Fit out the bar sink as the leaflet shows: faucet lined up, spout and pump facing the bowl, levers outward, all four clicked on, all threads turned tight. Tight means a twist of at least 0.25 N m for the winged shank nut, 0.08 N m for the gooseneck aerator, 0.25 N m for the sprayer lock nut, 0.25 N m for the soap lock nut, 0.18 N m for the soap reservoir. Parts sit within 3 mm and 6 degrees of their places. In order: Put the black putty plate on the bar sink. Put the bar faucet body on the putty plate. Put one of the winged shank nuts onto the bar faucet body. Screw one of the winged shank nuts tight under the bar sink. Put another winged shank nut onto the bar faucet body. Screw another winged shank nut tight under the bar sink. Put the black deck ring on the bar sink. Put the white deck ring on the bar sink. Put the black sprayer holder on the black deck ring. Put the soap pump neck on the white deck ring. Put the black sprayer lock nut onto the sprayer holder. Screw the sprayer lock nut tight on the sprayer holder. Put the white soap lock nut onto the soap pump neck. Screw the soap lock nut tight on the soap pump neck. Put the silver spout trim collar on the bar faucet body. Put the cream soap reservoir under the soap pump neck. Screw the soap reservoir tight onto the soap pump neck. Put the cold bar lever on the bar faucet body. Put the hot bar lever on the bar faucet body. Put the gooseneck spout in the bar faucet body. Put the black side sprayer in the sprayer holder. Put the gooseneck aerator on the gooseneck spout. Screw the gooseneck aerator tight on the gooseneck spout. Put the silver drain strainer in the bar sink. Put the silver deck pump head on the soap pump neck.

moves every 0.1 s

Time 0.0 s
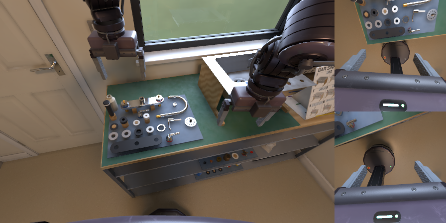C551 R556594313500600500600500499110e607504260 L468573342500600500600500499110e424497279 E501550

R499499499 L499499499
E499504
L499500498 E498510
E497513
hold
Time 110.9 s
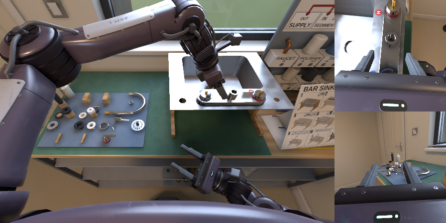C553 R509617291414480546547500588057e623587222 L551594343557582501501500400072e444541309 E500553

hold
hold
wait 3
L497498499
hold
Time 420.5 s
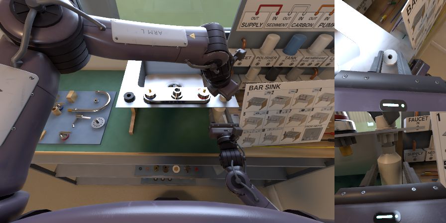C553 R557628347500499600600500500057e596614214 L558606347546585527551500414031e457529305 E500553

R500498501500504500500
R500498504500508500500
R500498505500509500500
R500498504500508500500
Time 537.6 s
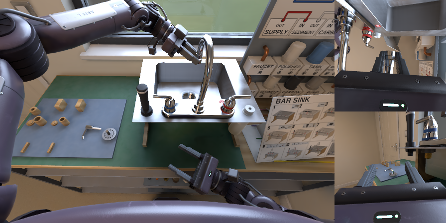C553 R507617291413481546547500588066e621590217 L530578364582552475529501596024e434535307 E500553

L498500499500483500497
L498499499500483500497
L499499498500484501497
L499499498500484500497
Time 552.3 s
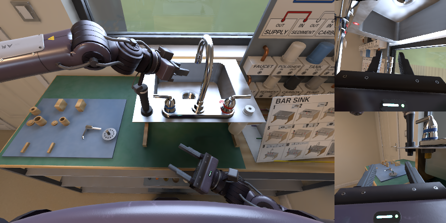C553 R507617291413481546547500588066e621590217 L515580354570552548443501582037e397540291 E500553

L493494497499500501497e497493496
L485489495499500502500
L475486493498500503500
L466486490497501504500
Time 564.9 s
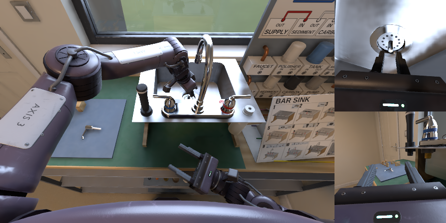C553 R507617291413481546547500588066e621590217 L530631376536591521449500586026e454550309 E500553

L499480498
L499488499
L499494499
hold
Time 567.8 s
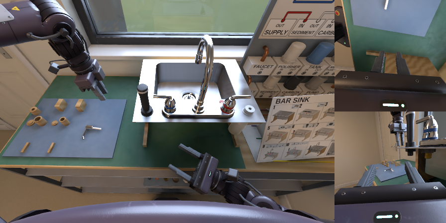C553 R507617291413481546547500588066e621590218 L439608348512599501494500600026e394526282 E500553

L470540490500506504500
L470540490500506504500
L470540490500506504500
L471540491501506504500e491523498
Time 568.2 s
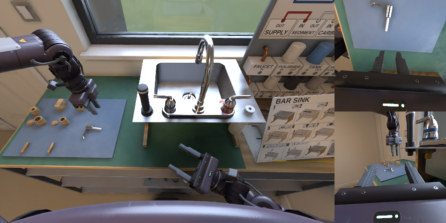C553 R507617291413481546547500588066e621590218 L424629343506600499505500600026e389533281 E500553

L473538491501506504500e490527497
L477535492500505503500e493522498
L483529494501504502500e498514501
L490521496501502502500
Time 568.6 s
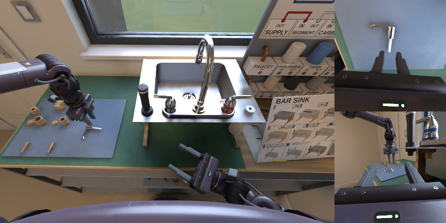C553 R508617291413481546547500588066e622590217 L414645340501600500513500599026e386542279 E500553

L495512498
L499505498
L500501499
hold
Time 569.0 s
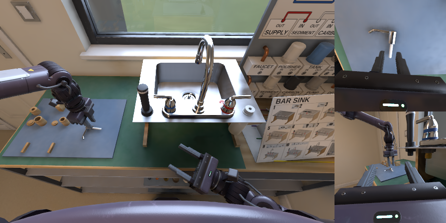C553 R507617291413481546547500588066e621590217 L412649340500600500513500599026e386544279 E500553

hold
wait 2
L502499499
hold
L502499500
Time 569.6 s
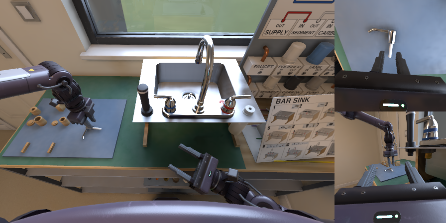C553 R507617291413481546547500588066e621590217 L412649340500600500513500599026e386544280 E500553

hold
L500499499
hold
L500501499
L500504499500501500500
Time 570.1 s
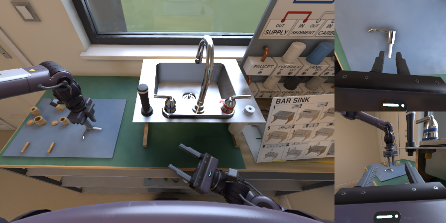C553 R507617291413481546547500588066e621590218 L412649340500600500513500599026e386544280 E500553

L500508499
L501512499500501500500
L500515499
L500517499500501500500
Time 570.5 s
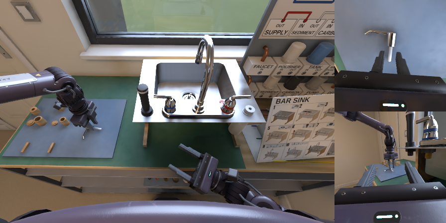C553 R507617291413481546547500588066e621590217 L412655340500600500515500599026e387546281 E500553

L500516499
L501512499
L500508499
L500505499
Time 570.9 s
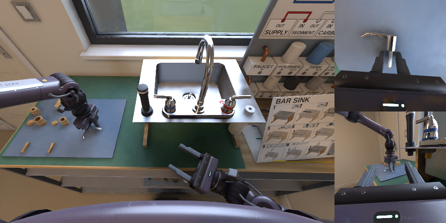C553 R507617291413481546547500588066e621590217 L412661340500600500515500599026e388549283 E500553

L501502499
L501500499
hold
L500499499500500500474
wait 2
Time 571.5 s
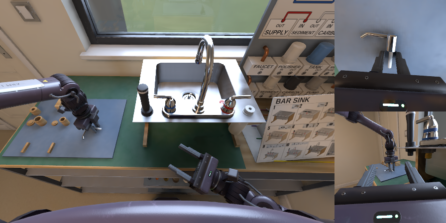C553 R507617291413481546547500588066e621590217 L412661340500600500515500599026e389549283 E500553

hold
hold
hold
hold
hold
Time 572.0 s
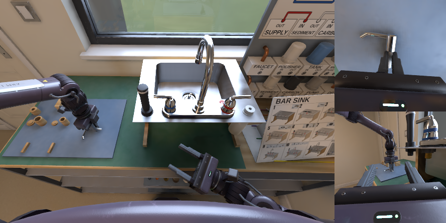C553 R507617291413481546547500588066e621590217 L412661340500600500515500599007e389549283 E500553

L501492499
L501484499
L500481499
L500484499
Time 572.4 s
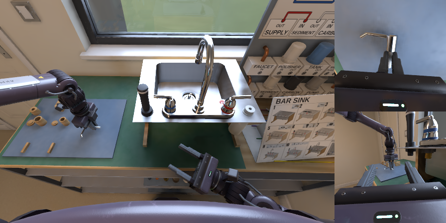C553 R507617291413481546547500588066e621590217 L412656340500600500515500599007e387547282 E500553

L501490499
hold
hold
hold
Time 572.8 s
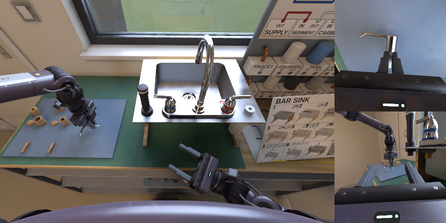C553 R507617291413481546547500588066e621590217 L412653340500600500515500599007e387546281 E500553

B499500500
B491502500
L500499499 B478506499
B463509498
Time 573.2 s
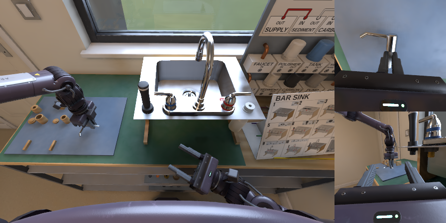C554 R507617290413481546547500588066e621589217 L412654339500600499515501599007e387546280 E500553

B453511499
B448513499
B450513499
B458510498
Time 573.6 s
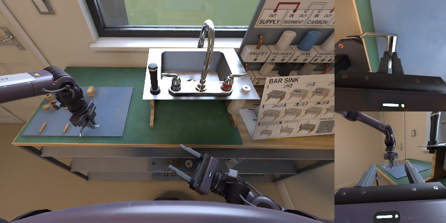C553 R508617292413480546547499588066e622590222 L412653341501600500515500599007e388546285 E500553

B471507499
B486503499
hold
hold
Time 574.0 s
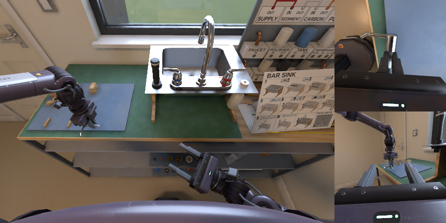C553 R508617292413481546547500588066e621590218 L412654341500600500515500599007e387546282 E500553

L501499501500500501500
L500498497
hold
hold
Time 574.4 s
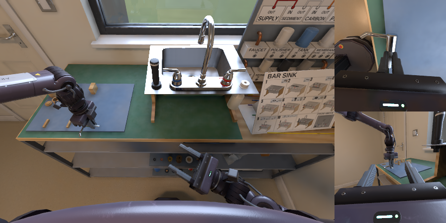C553 R507617291413481546547500588066e621590218 L412653340500600500515500599007e387546282 E500553

hold
hold
hold
R501498501497500501473 L503498498500497500500
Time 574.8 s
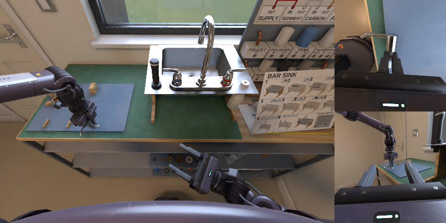C553 R507617291413481546547501588066e621590217 L413654340500600500515500599007e387546281 E500553

R502497502494499501500 L505496496500493501500
R504496505490498501500 L508494496500489501500
R505494508486498502500 L511493496500485501500
R506494510484498503500 L513494494499483502500
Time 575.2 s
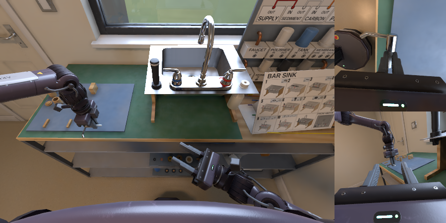C553 R509615295413487547544518588042e623587219 L416651339498600499495501600007e387546282 E500553

R506493510483498503500 L514493494499482502500
R506493510483498503500 L514492494499482501500
R506493510483498503500 L514492494499482501500
R506493510483498503500 L514493493499482502500
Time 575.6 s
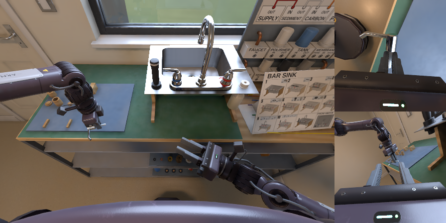C553 R512613300411496546540542581039e626583221 L423648336497600497468502595007e388546283 E500553

R505493510483498503500 L514493494499482502500
R505492511483498503500 L514493494499481501500
R506492510483498503500 L514492494499481501500
R506493509483498503500 L513492494499482501500
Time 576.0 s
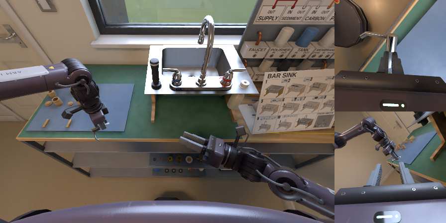C553 R514609305410503543535564568039e628578225 L429645334496600494442502581007e390546285 E500553

R506493509483498503500 L513493494499482501500
R506493510483498503500 L514493493499482501500e506497506
R505492510482498503500 L514492493498482501500e509492508
R505492509482498503500 L514492494498481500500e507491506
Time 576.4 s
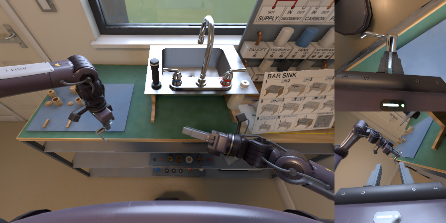C553 R516607309409510539531580551039e630574229 L434643332496600491424503564007e392545287 E500553

R506493509483498503500 L514493494499481500500e506495505
R506493508484497503500 L514493494499482501500e506495505
R505493507486498502500 L514493494498482500500e508492506
R503494505489499502500 L514492494498482500500e507493505
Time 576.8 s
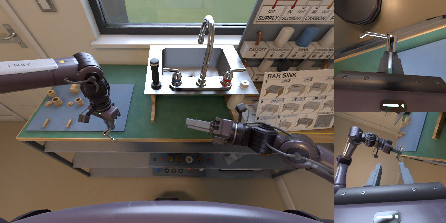C553 R518604314407516533526592529039e630573232 L441639329499599488407504536007e395542289 E500553

R502496502492499502500 L514492494498482500500
R501498500 L514493493498482500500
L515493493499481499500e503497502
L514493494499481499500e504494502
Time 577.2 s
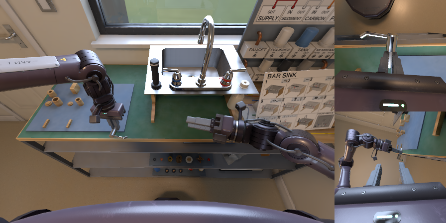C553 R518603314406516531524594524039e630574233 L448637327503599486400505508007e396540289 E500553

L514492494498482500500e503495502
L514492494498482500500
L514493495498482499500
L514493494498482499500
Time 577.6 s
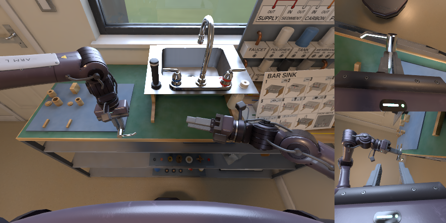C553 R518603315406516531524594524039e630574233 L453634325507599485401505484007e396540290 E500553

L514492494499481499500
L514492495499481499500
L514493494499482499500
L514493494499482499500
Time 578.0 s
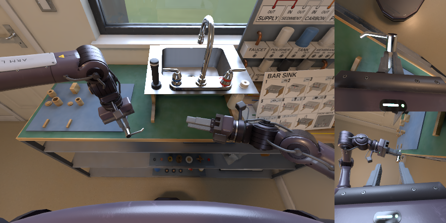C553 R518603314406516531524594524039e630574233 L461630323513598486412506453007e395541289 E500553

L514493495499482498500
L515493495499482498500
L514493495499482498500e499499499
L514492495499481499500
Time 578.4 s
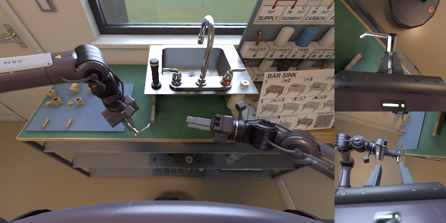C553 R518603314406516531524594524039e630574233 L467627321520598490429507430007e394542288 E500553

L514492495499481499500
L514493495499482498500
L514493495500482498500
L514493496500482498500
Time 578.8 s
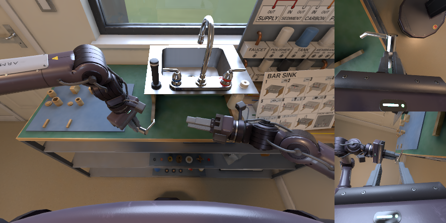C553 R518603315406516531524594524039e630574233 L474624320524597495452507413007e394543288 E500553

L514492496500482498500
L514492495500482498500
L513493495500481498500
L513493496500481498500
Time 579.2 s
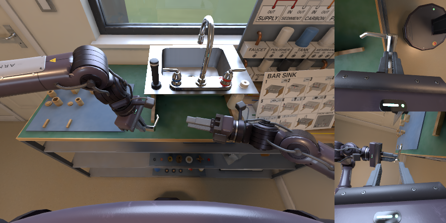C553 R518603315406516531524594524039e630574233 L480621318527596502479508402007e394543288 E500553

L514493495500482498500e505496504
L514492496500482499500
L513492496500482499500
L513493495501482498500
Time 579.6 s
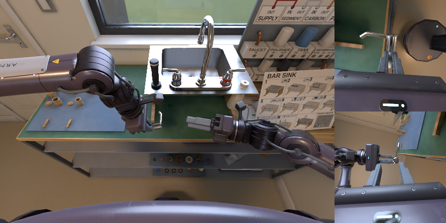C553 R518603315406516531524594524039e630574233 L486618317527596510507509401007e396542291 E500553

L513493495501481498500
L512492496501481498500
L512492496501482499500
L513492496501482499500
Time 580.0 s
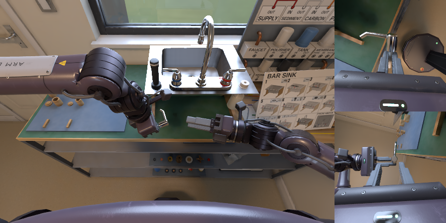C553 R518603315406516531524594524039e630574233 L492615315525595519535510407007e402541295 E500553

L513493496501482499500e520485510
L513493496501481498500e522478508
L512492495501481499500e525477508
L511492495501483499500e525477506
